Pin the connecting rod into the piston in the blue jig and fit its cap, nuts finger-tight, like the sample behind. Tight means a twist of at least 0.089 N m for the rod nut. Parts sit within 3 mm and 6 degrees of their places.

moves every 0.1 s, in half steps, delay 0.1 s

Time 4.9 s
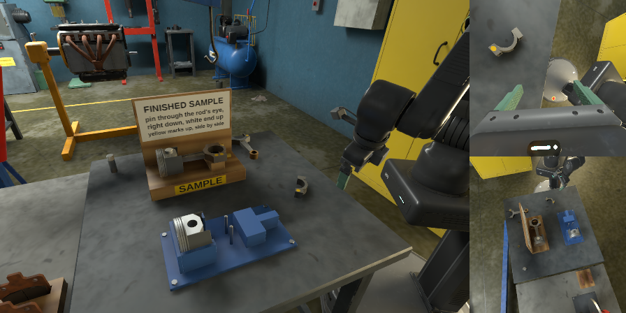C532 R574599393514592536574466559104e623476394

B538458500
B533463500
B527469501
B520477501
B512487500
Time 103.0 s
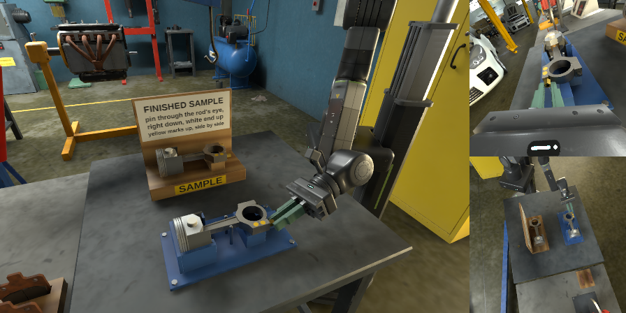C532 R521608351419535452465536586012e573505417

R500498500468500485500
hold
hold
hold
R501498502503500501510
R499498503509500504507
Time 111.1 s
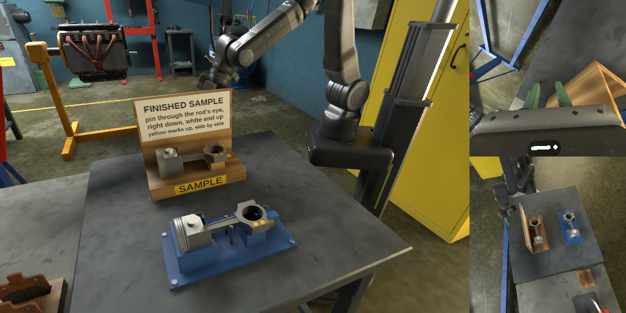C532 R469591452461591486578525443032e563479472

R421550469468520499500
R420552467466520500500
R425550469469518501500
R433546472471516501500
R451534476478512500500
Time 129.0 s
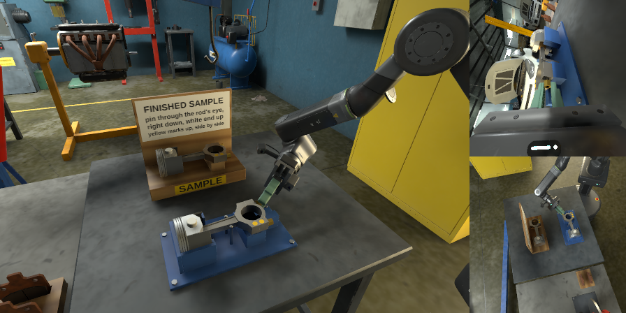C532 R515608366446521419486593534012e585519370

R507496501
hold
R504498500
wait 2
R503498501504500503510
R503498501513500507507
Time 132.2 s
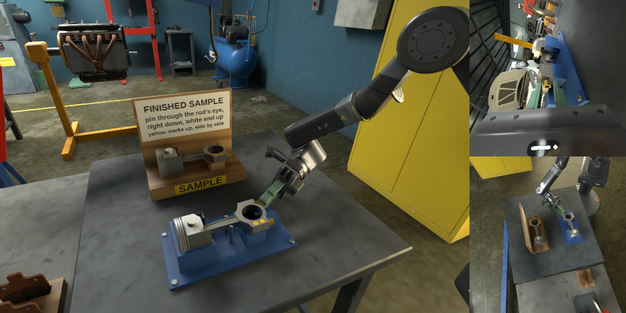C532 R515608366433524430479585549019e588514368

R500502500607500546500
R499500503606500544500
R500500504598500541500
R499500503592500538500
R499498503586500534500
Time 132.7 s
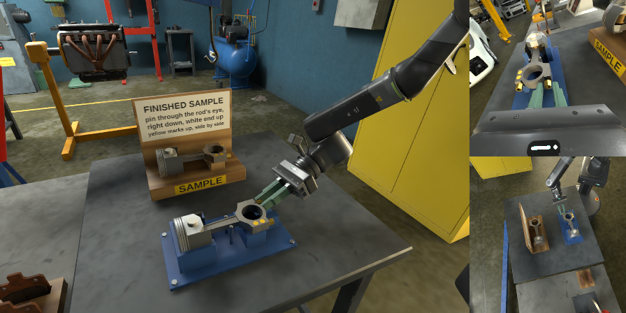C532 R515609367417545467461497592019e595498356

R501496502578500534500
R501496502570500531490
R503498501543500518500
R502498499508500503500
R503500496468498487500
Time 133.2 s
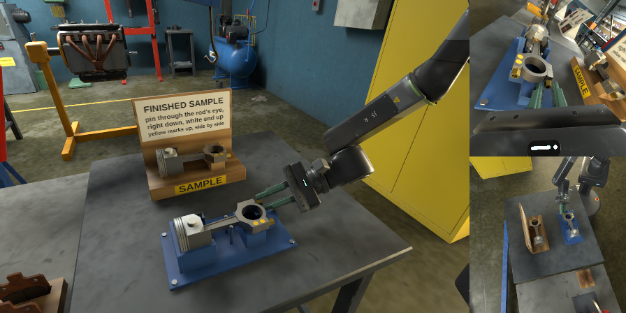C532 R515608368409539487467449579014e596497356

R502500495440498475500
R502500495428500470500
R502498495419500466496
R502498495413500462504
R502496495404502458500
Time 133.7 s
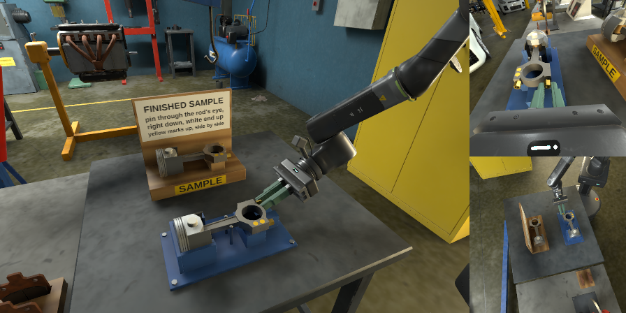C532 R515608367422544455461522589012e594501358

R503496494397502454500
R503496494395500454500
R502494495395500455510
R503496496430502469507
R501498497477502490500
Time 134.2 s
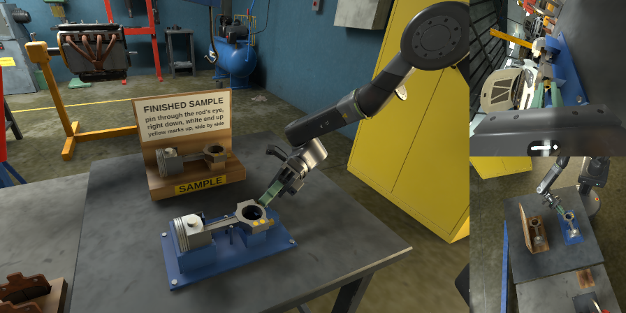C532 R515608366435517426486593533012e587518371

R501500497532502513500
R500502500578500534500
R500500500604500543500
R499502503607500546500
R500500504602500544500
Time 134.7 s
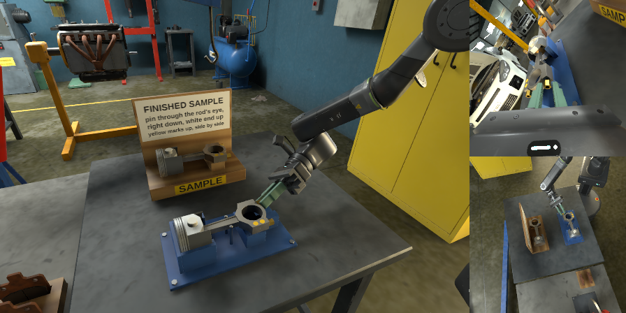C532 R515608367426541447465545582019e592504361

R499500503596500540500
R501498502589500537500
R501498502581500534500
R501496502577500532500
R501496502559500523490
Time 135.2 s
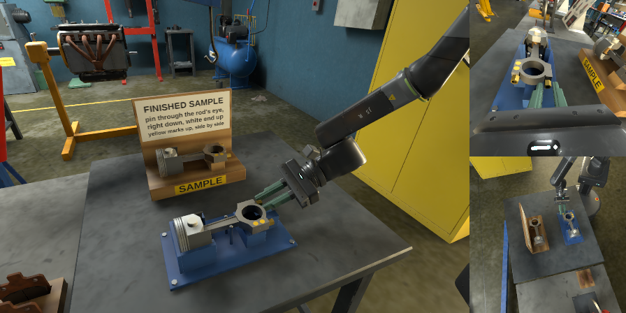C532 R515608368411542483465458584019e596497355

hold
R502500499487500496500
R503500496452500482500
R502500495434500473500
R502500495424500467495
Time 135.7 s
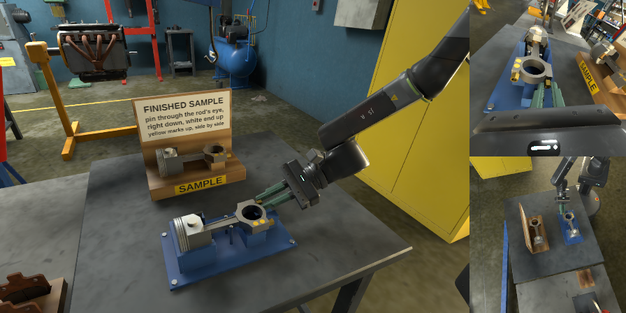C532 R515609368414544475462477590014e596497355

R502498495413500464500
R502498495407500460500
R502496495401500457500
R503496494395502454500
R503494494393502454500
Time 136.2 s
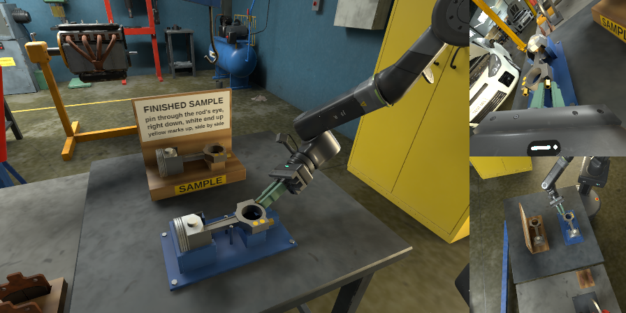C532 R515608366431533436472569566013e590509365

R503494496407500460500
R501496497448500478500
hold
R501498497499502498500
hold
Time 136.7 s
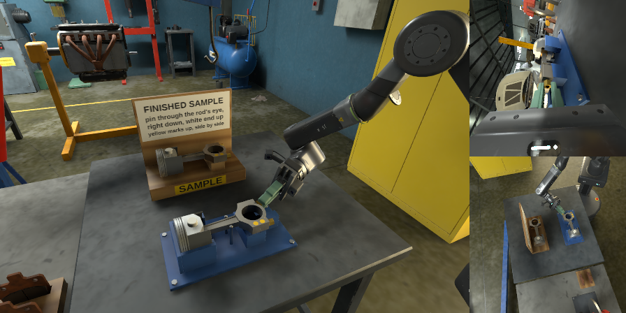C532 R515608366435515426487595530012e587519371

hold
R501498497505500502510
R501498497514500506507
R502500499550500521500
R500502500587500538500
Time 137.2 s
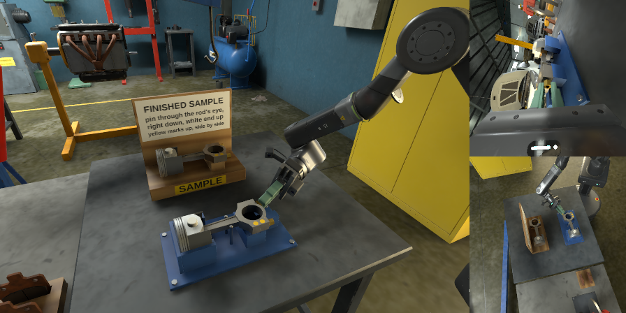C532 R515608366433523429480587546021e588515369

R500500500606500544500
R499502503606502544500
R500502504601500542500
R499500503595500539500
R499498503586500534500
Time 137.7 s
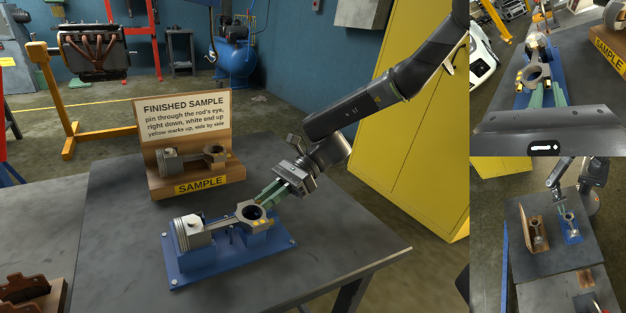C532 R515609367418545466461500592019e595498356

R501498502577500532500
R501496502572498530490
R503496501550500521500
R502498499518500509500
R502500499480498492500
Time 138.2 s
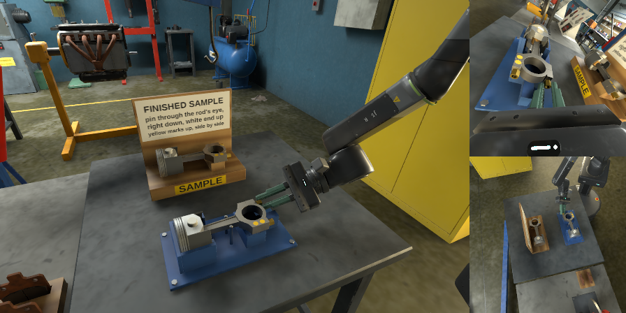C532 R514608368409539488467448579014e596497356

R503500496448498478500
R503500494431500471495
R503498494422502466500
R502498495413502462500
R502498495405502461500
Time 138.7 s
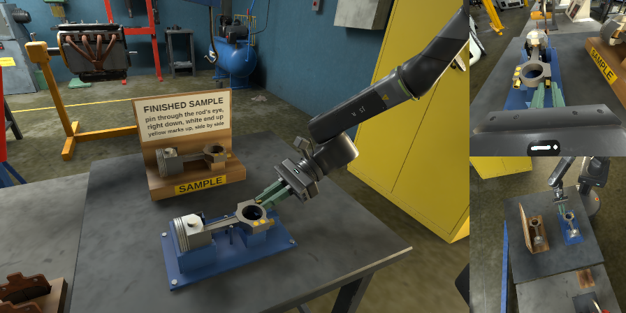C532 R515609367421545458461517591014e594500357

R502496495399502458500
R502494495395500455500
R502494495393500454500
R503494496415502463510
R502496499462502484506
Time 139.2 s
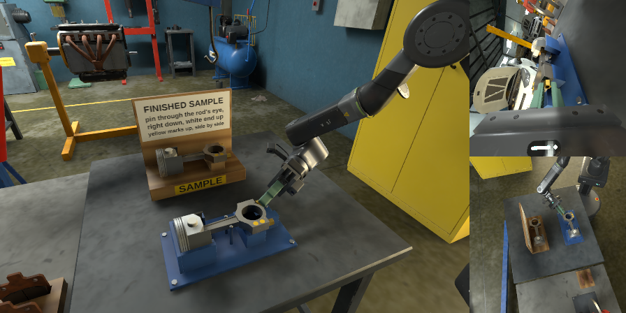C532 R515608366435517426485592535014e587517371

R502500499514502506500
R500502500567502528500
R500502500598502541500
R500500500607500546500
R499500503606500544500
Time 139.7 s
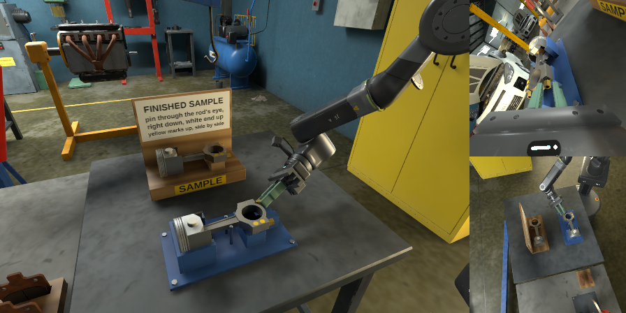C532 R515608367427539444466550580020e591505362

R499500503597500539500
R499498503589500537500
R500498504583500533500
R501496502576500533500
R503496501567500528490
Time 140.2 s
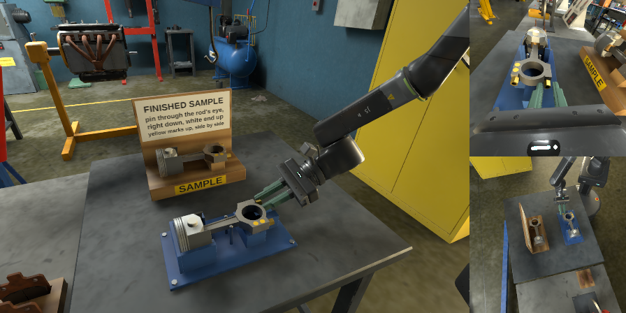C532 R514608368411542481464463586020e596497355

R503498501540500515500
R502498499503498501500
R501500497466498486500
R502500495440500475500
R502498495427500468500
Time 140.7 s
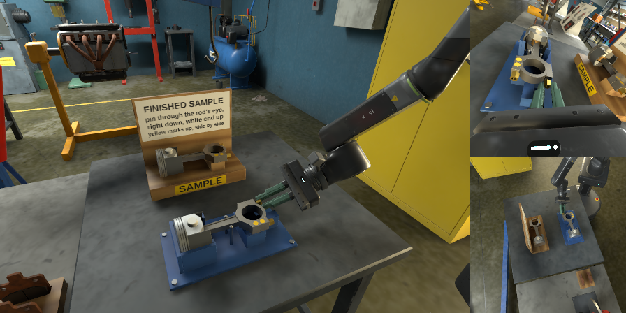C532 R515609368413544477463472588013e596497355

R502498495416500465500
R502498495410502461497
R503496494404502458497
R503496494396502457497
R502494495394502456497
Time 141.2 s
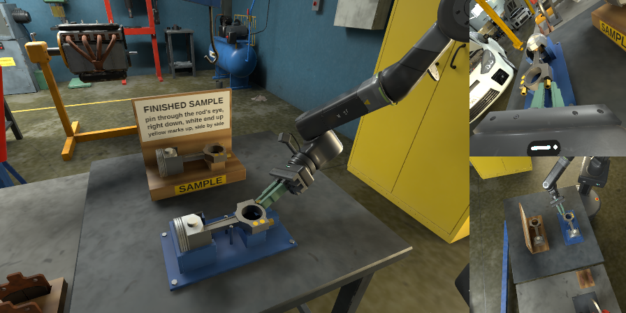C532 R515608366429536439470563572012e590507364

R502494495396502457507
R501494497433500472500
R502496499482500491500
R501500497537502515500
R499502498584502535500
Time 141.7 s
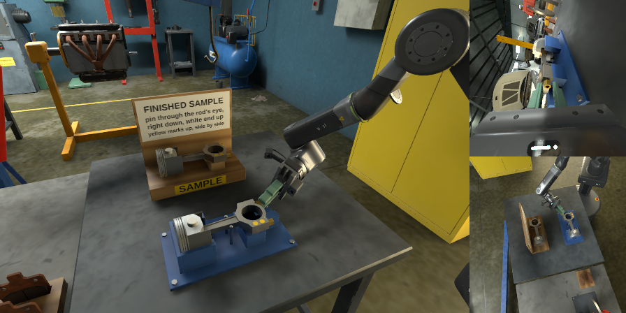C532 R515608366434521428482589543019e587515369

R500502500605500545500
R499502503607500546500
R500500504601500542500
R499498503595500539500
R501498502588500535500
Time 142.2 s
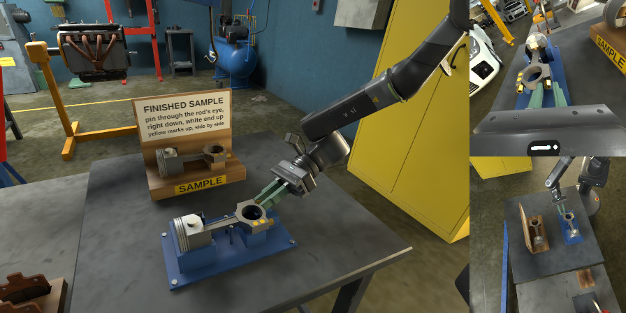C532 R514608367419545463461505592019e595499356

R501498502580500533500
R501498502573500532500
R501498502556500525490
R503498501525500509500
R502498499488498495500
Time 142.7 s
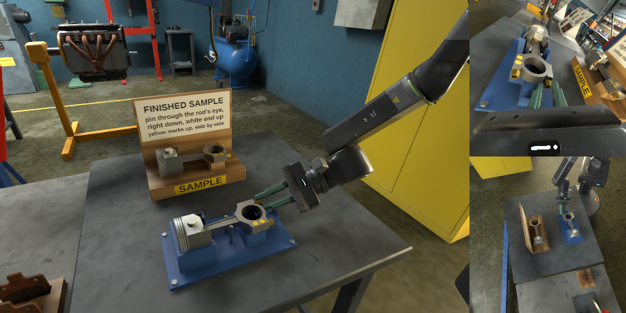C532 R514608368409539488467447578014e596497356

R502498495454498481500
R502498495433500472500
R502498495423500468495
R502498495413500464500
R503496494407502460500
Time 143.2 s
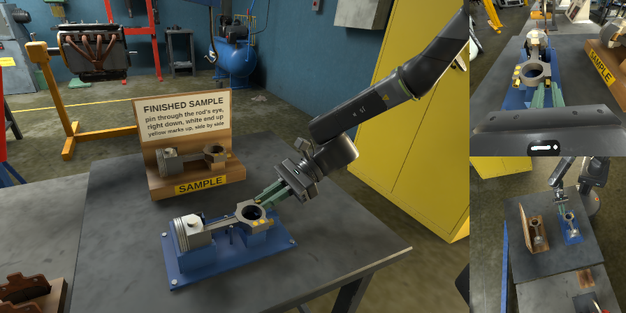C532 R515609367421545459461513591014e594500357

R503496494401502457500
R503494494395502455500
R502492495393502454500
R503492496405502461500
R501496497446500479500
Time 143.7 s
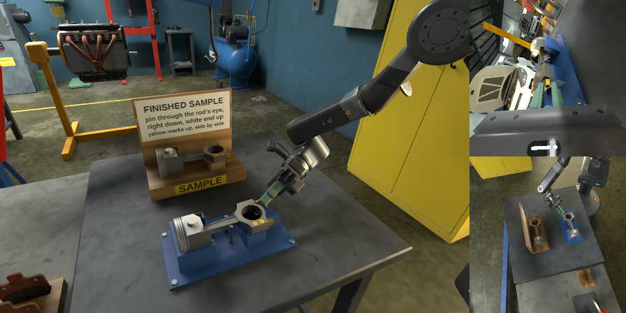C532 R515608366434519427485592537014e587517370

hold
hold
R501498497505502502510
R502498499514502506506
R502500499550500521500
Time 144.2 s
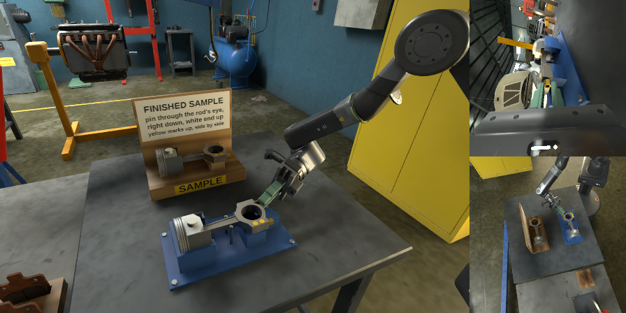C532 R515608366434517427486593534013e587517371

R500502500589500537500
R500502500605500545500
R501500502606500544500
R500500504601500542500
R499500503595500539500
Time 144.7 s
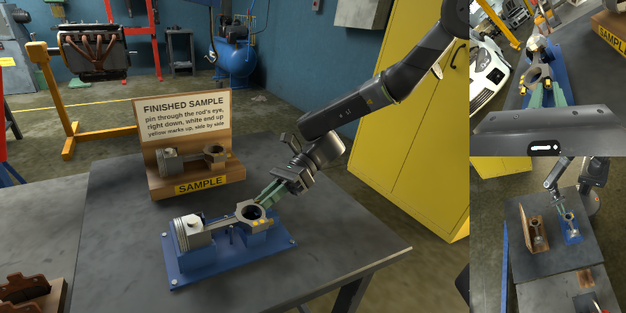C532 R515608367421544457462519590020e594500358

R499500503586500534500
R501498502577500532500
R501496502573498532490
R503496501551500521500
R502498499517500507500
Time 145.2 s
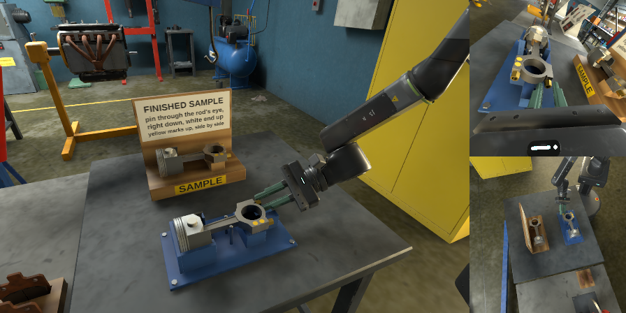C532 R514608368409539488467448579020e596497355

R503498496480498492500
R503500496448498478500
R502500495431500471500
R502500495422500466495
R503498494413502462500
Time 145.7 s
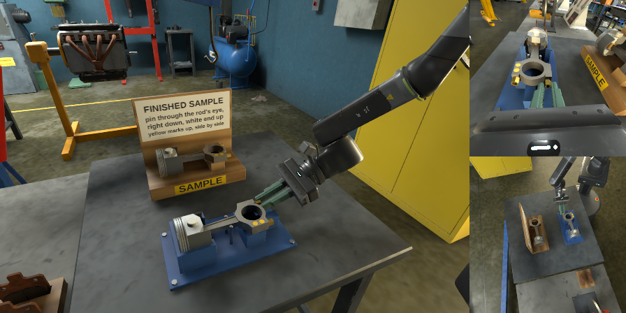C532 R515608367418546466460498592014e595498356

R503498494404502460500
R502496495399502458500
R502496495395502455500
R502494495395500454500
R503494496415500463510
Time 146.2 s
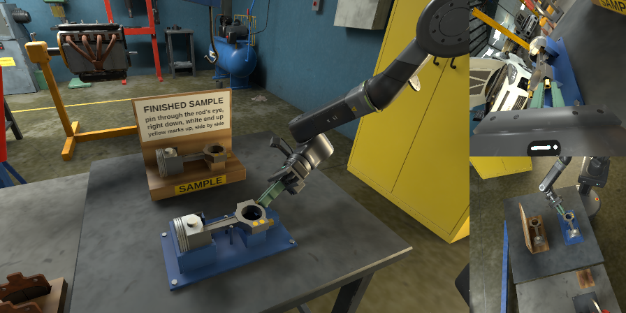C532 R515608366434524429480586548014e588514368

R501496497462502484506
R501500497515502508500
R499502498567502528500
R498502501598502541500
R501500502607500546500
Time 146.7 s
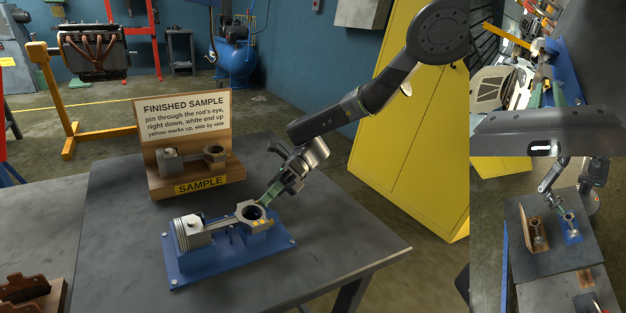C532 R515608366430533437471568568020e590509365

R500500504604500543500
R499500503597500539500
R499498503592500538500
R501498502583500533500
R501498502575500531500
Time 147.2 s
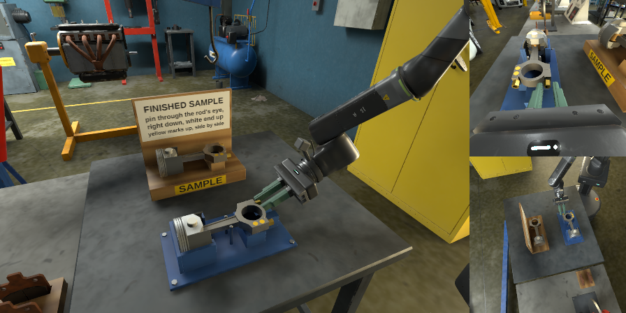C532 R514609368414544475462477590020e596497355

R501496502567500528489
R503496501538500516500
R502498499503498501500
R503500496466498486500
R502500495440500475500
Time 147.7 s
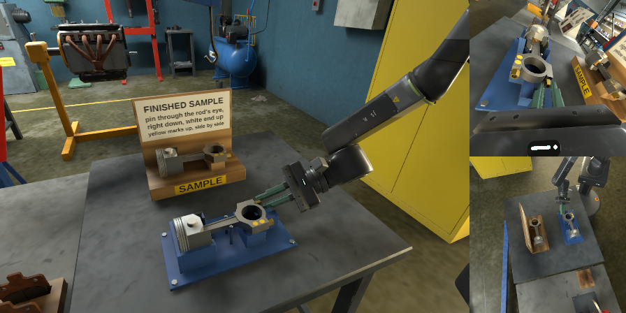C532 R514608368411541483464458584012e596497355

R502498495427500468500
R502498495419500466500
R502498495411502463500
R502496495402502459500
R502496495395502455500
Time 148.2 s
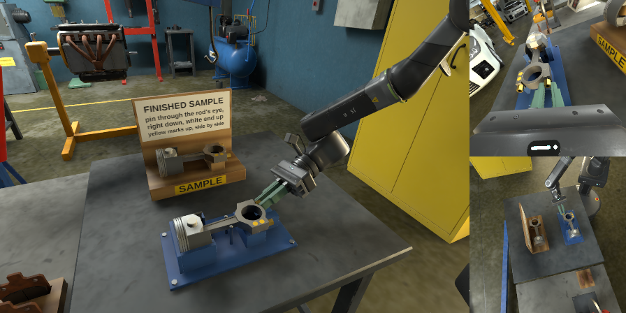C532 R515608367426541447465544583012e592504361

R502494495393500454500
R502494495396500457510
R503494496433502472507
R501496497482502491500
R501500497538502516500
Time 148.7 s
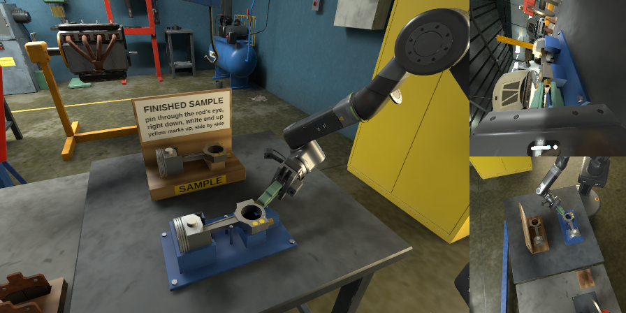C532 R515608366435516426486594533019e587518371

R500502500584500535500
R500500500604500543500
R499502503607500546500
R500502504601500542500
R499500503595500539500
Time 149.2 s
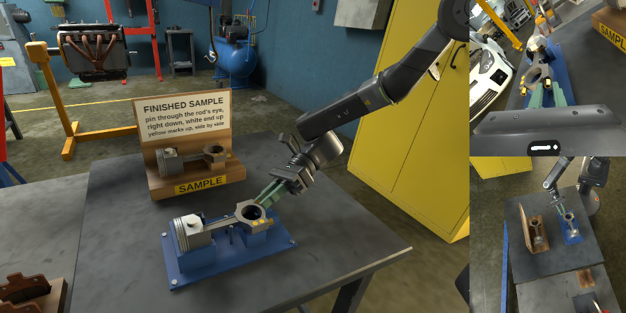C532 R514609367422544456462523590019e593501358

R501498502588500535500
R501498502580500533500
R501496502573500532500
R501496502556500525490
hold
